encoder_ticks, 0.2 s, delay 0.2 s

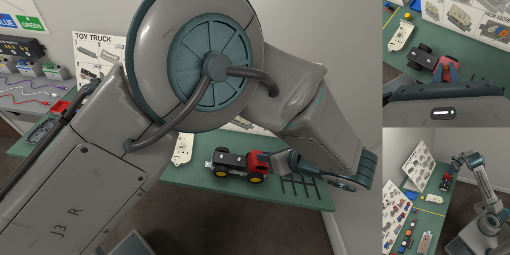R joints 3 49 -34 90 -110 -73 -130, 639 -118 110, 28 56 -78, 90 -44 0, 15. Torso joints 501. Camera 266 -128 550, 51 42 -75, 67 -74 5
2079,2607,1659,3067,798,1223,565,15,501

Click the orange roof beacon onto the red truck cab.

2081,2609,1661,3065,799,1221,565,28,501
